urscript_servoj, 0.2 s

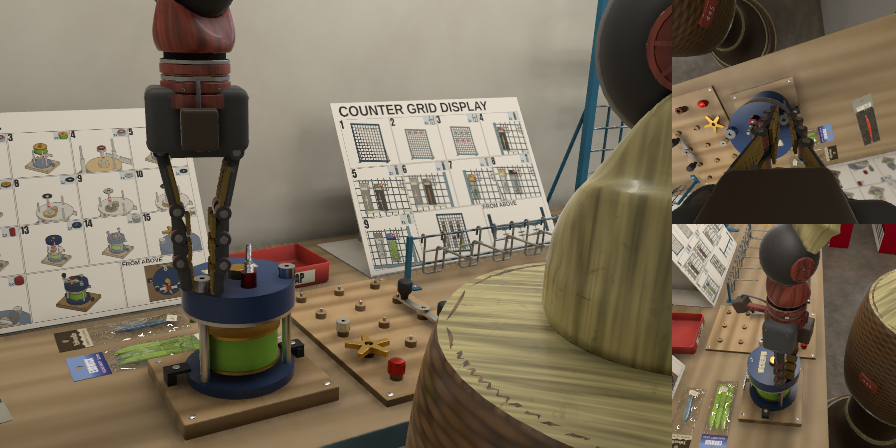R joints 9 -2 38 112 1 31 -137, 442 -66 153, 0 0 -100, 80 60 0, 15. Torso joints 271. Camera 84 472 385, 36 -89 -28, -93 -38 2
servoj([0.1654, -0.0271, 0.6625, 1.9522, 0.0090, 0.5488, -2.3863])
rq_move(226)
set_torso([0.271])

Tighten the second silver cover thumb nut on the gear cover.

servoj([0.1652, -0.0260, 0.6624, 1.9520, 0.0060, 0.5479, -2.1043])
rq_move(238)
